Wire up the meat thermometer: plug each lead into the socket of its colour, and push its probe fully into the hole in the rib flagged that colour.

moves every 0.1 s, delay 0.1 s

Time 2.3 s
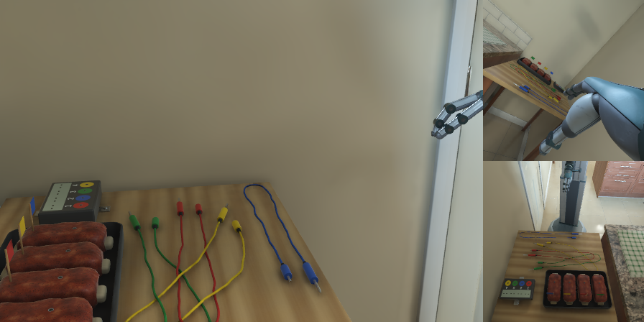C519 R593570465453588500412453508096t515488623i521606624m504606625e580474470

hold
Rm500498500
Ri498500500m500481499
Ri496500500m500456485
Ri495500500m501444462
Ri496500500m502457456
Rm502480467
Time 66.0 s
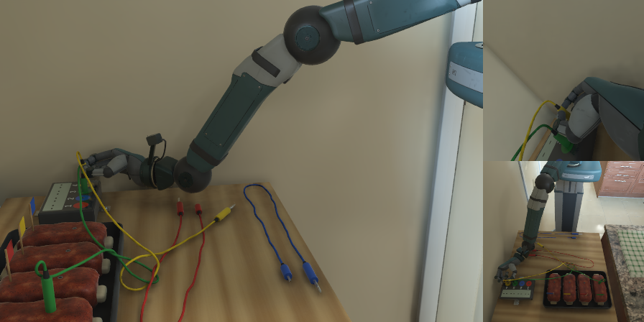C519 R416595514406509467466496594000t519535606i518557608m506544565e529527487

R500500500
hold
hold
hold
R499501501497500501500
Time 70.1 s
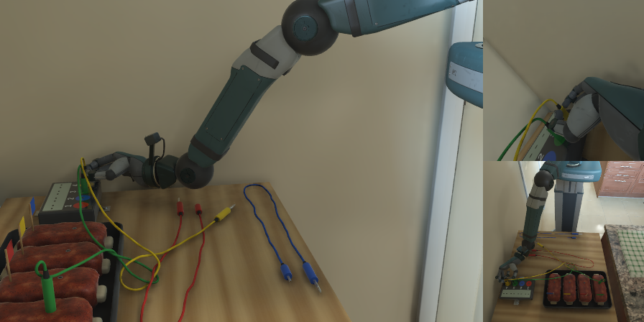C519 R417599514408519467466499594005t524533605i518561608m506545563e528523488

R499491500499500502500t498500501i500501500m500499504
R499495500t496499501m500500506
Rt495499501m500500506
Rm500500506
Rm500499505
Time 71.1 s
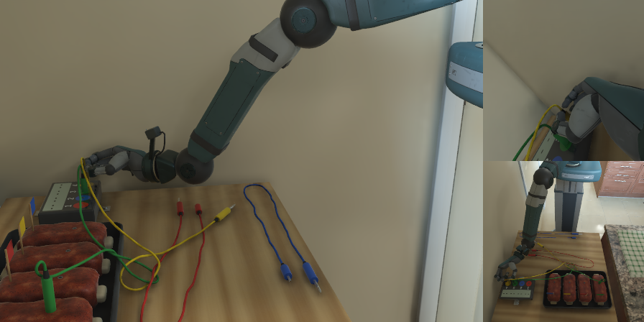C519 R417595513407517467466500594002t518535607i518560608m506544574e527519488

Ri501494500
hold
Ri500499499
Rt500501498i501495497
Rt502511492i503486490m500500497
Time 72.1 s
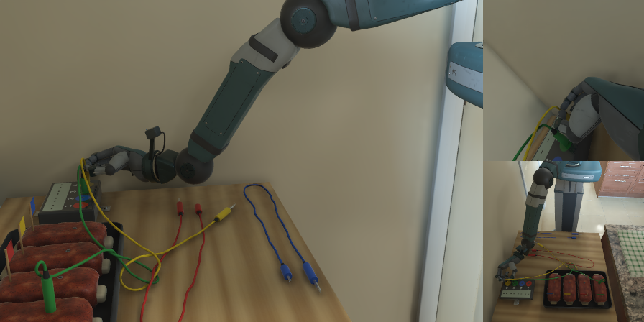C519 R417595514407517467466500594000t518537606i519554608m507544570e527520488

R501511500499500499500i505476480m500500497
R501516500499500498500
R501517499i506476479m500500497
R503518499499500497500t502524483i505476480m500500497
hold
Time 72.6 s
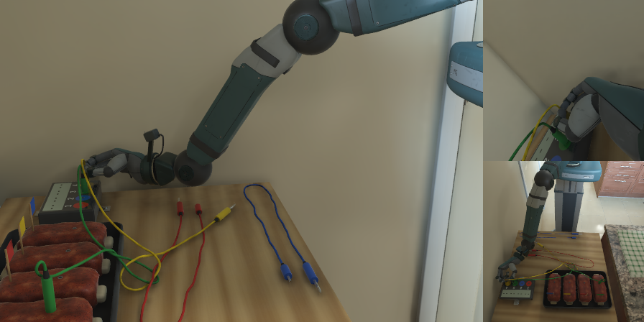C519 R417597514407517467466500594000t520539605i519553608m507544566e528522487

hold
R502511500m500501498
R502504500
R502501500
R501498500
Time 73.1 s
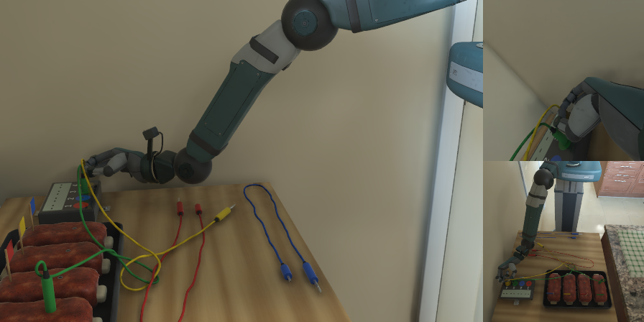C519 R417597514408519467466501594000t520539605i519553609m507545563e527521488

hold
R501499500t503524482i506476479
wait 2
R501500500t502522484i505478481m500500501
Rt501512493i503489491m500499505
R500500500t499499499i500503497m500499509
Rt499493501i499509499m500499507
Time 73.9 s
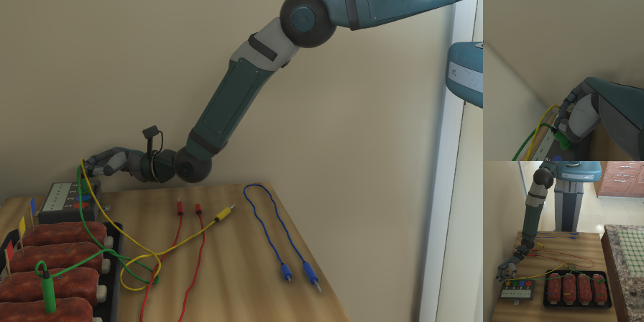C519 R417596513408519466466502594000t519539606i519553609m507544564e527519488

Rt499492501i499509499
Rt499492502i499508500m500500502
R501500500m500500502
R504498500t500498500i500502500
R509496501i500500501m499500503
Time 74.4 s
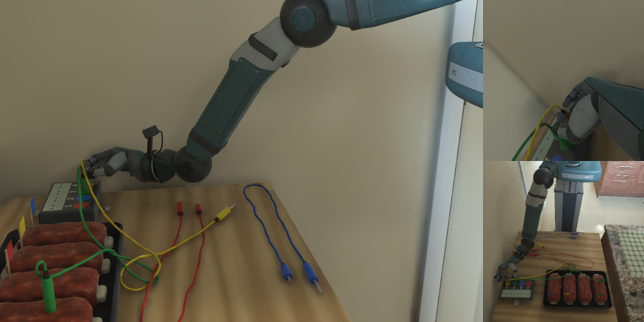C519 R417596513408519466466502594008t517531607i518563607m507543572e527519488

R515495502500501500500
R518493501501501500500
R518494499503500498500
R517496497506499495500
R518498495509498491500
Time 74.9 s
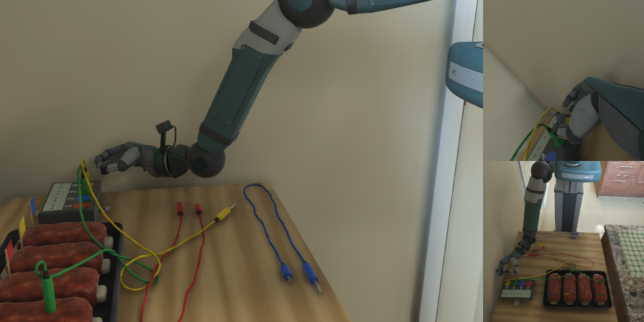C519 R424594514408521468467501594008t517530606i518564608m506543574e526510489

R519498494512497489500
R520499492513496488500
R520500491513495488500
R519500490513494487500
R519501490513494487500
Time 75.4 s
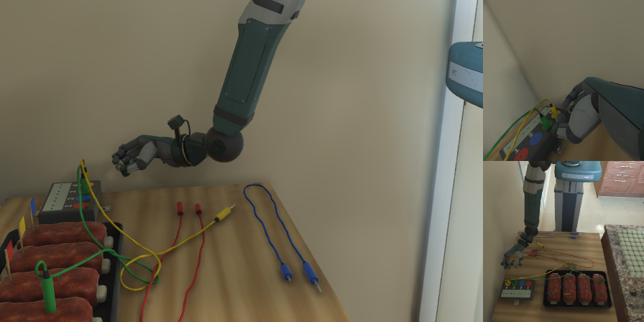C519 R435594510416545469461489591008t517530606i518564608m506543574e526496489

R519501490513493488500
R519501490513493488500
R518501490512492488500
R518502490512492488500
R518502490512491488500
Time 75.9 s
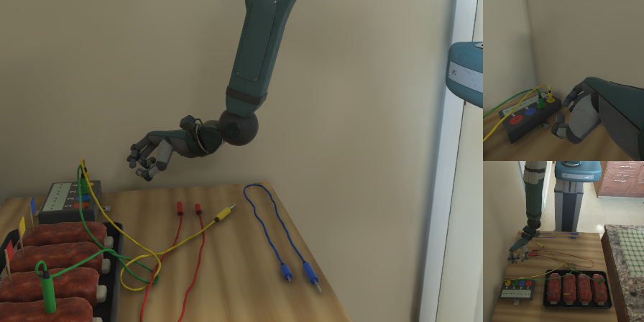C519 R446595506433569473446479582008t517530606i518564608m506543574e527485488

R518502490512491488500
R518502489511490488500
R517502489511490488500
R517503490511489489500
R518503490511489489500
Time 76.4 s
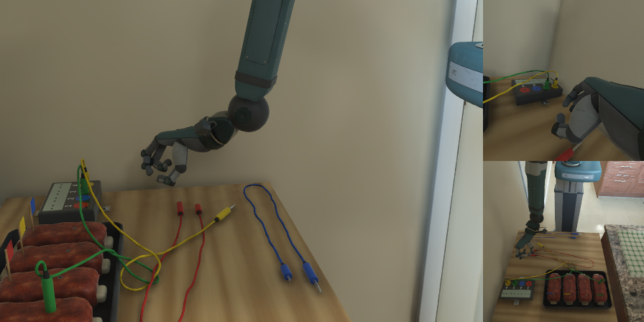C519 R456597500454587480429477566008t517530606i518564608m506543574e529476486

R517503490510489489500
R517503490510488489500
R517504490510488489500
R517504490510488490500
R516504490509487490500
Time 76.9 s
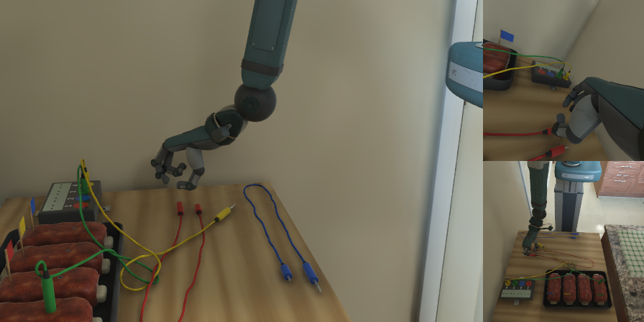C519 R466599496476597491413483546008t517530606i518564608m506543574e531470484

R516504491509487490500
R515505492508487490500
R514505492507488491500
R511504493506489492500
R509504495505491494500
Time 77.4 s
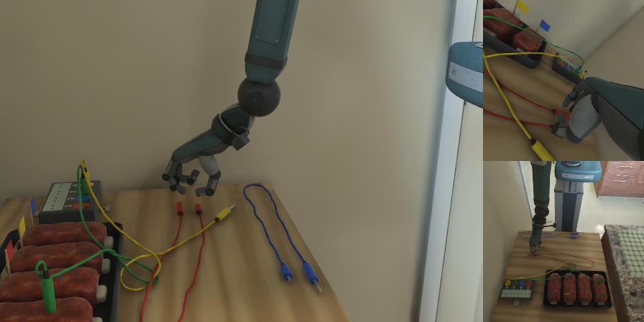C519 R475602491494600503403494522008t517530606i518564608m506543574e532467481

R507504497503494496500
R506504498502497497500
R504502498
hold
R500500500500500500500
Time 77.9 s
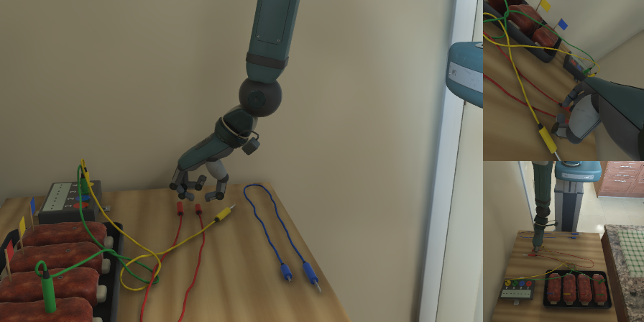C519 R479604490501600508401500512008t517530606i518564608m506543574e532466480

hold
R501501501
R506503501499503502500
R511507501498505505500
R515509502497507507500
R515510502496508508500
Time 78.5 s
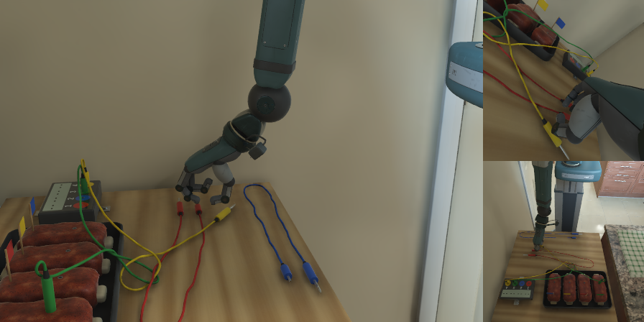C519 R482606490497600506402496517008t517530606i518564608m506543574e531468481

R515514502497507506500
R514517502498504504500
R509516502
R504513501500501500500
hold
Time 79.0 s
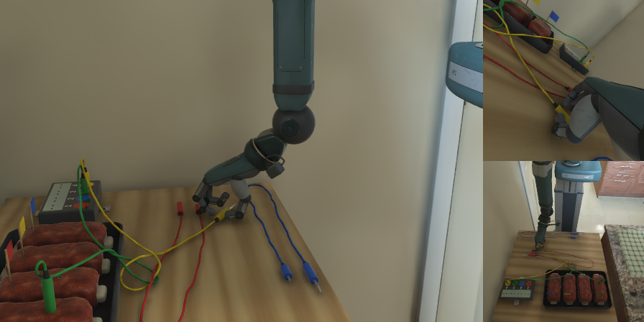C519 R488613491490599503404489526008t517530606i518564608m506543574e529475483

hold
R500501500500500500500
Rt500505501i500495500
hold
Ri500494500
Rt500502500i501494499
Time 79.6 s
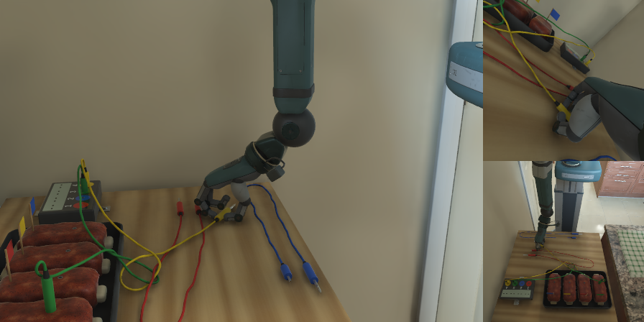C519 R488614490490599503404489526003t517534606i518561609m506543574e528477484

Rt501501498i501495497m500500499
Rt502509494i503488492m500500497
Rt502518489i504482487
Rt503520488i504482487m501500497
Rt503520488i503481487m501500497
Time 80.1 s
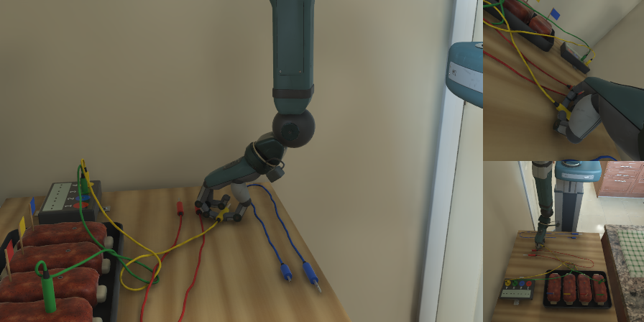C519 R488614491490599503404489526000t518536605i520557607m506543572e528477484

Ri504481488m500500497
Rm500500497
Rm500500497
hold
R500495500m500500497
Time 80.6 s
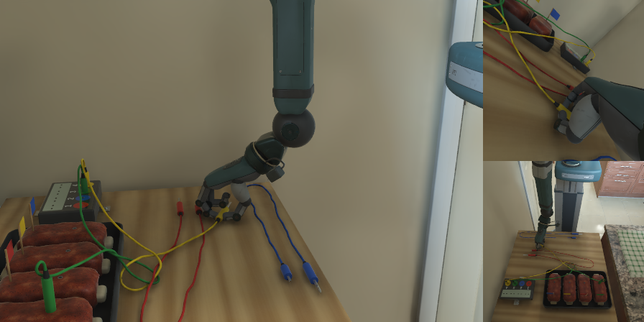C519 R488614490490599503404489526000t518536605i519557607m507543567e528477484

R500485500
R499472499499501501500
R497459497498502503500i504480486m500501498
R494451494496503504500
R490449489495504506500
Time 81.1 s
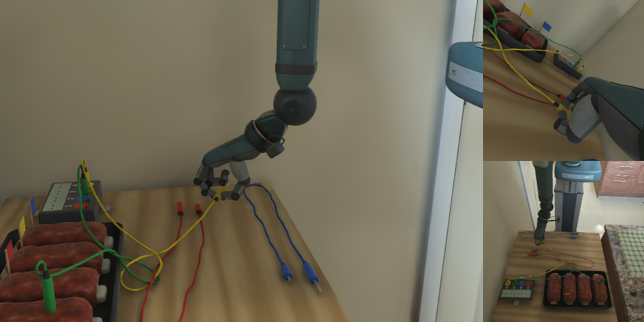C519 R487601490487599501405487528000t518536605i519557607m507544564e532467482

R485451484493504507500
R480454479492504508500
R476459475491503508500
R473465470490502509500
R469470467489502509500
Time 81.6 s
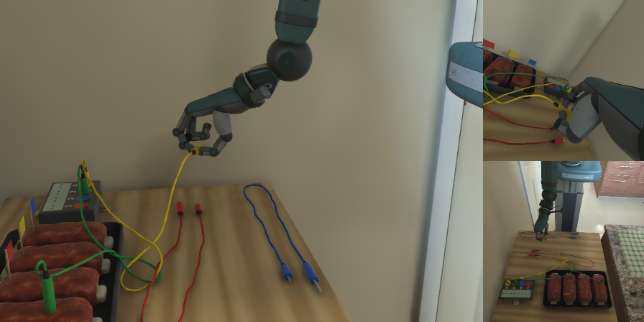C519 R477576480473596489409479536000t518536605i519557607m507544563e542449475

R467475465488502510500
R466480463487502510500
R465486462486502510500
R464490462485502510500
R465495463484502510500
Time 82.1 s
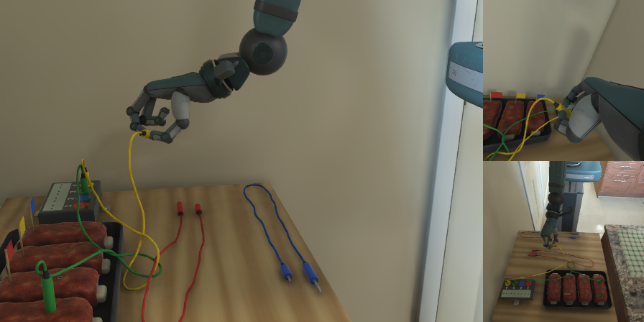C519 R458565461456585470415472546000t518536605i519557607m507544563e541448466

R468499466483502509500
R471502469483503509500
R474505473483503509500
R478508476482503508500
R481510480482503508500
